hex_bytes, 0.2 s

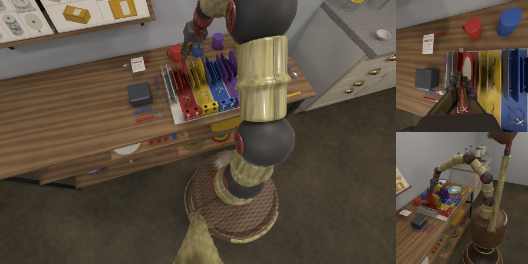R -68 614 702, -39 91 15, 88 32 34, 3. Base. Camera 837, 0 92 40, 100 0 0

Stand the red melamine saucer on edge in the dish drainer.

7BB86F8F58137EF7EBFFF800800800
